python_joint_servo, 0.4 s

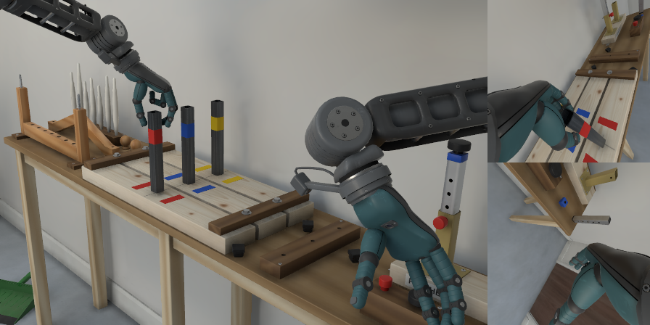R joints 0 44 -121 121 13 -104 154, -235 -245 197, -77 -11 -64, 45 -79 -41, 96, tips 15 -12 123, 21 106 124, 4 106 125, -13 107 122. L joints 1 70 -35 104 96 -42 -63, 377 329 218, -2 1 -100, -38 93 2, 35, tips 15 -22 124, 24 -77 126, 6 -66 124, -10 -42 58. Torso joints 610. Base. Camera -816 -216 565, 91 25 -33, 27 -96 1
right.servo_j([-0.004, 0.767, -2.109, 2.108, 0.235, -1.813, 2.689])
right.gripper.move(0.096)
right.move_thumb(0.015, -0.012, 0.123)
right.move_index(0.021, 0.106, 0.124)
right.move_middle(0.004, 0.106, 0.125)
right.move_ring(-0.013, 0.107, 0.122)
left.servo_j([0.010, 1.229, -0.602, 1.816, 1.673, -0.731, -1.094])
left.gripper.move(0.035)
left.move_thumb(0.015, -0.022, 0.124)
left.move_index(0.024, -0.077, 0.126)
left.move_middle(0.006, -0.066, 0.124)
left.move_ring(-0.010, -0.042, 0.058)
torso.move(0.610)
base.move(0.000, 0.000, 0.000)

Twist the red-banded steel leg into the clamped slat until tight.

right.servo_j([-0.004, 0.767, -2.110, 2.106, 0.234, -1.812, 2.689])
left.servo_j([-0.204, 1.298, -0.509, 1.966, 1.120, -0.435, -0.191])
left.gripper.move(0.044)
left.move_thumb(0.015, -0.017, 0.124)
left.move_index(0.023, -0.076, 0.125)
left.move_middle(0.007, -0.076, 0.125)
left.move_ring(-0.010, -0.040, 0.066)
torso.move(0.611)
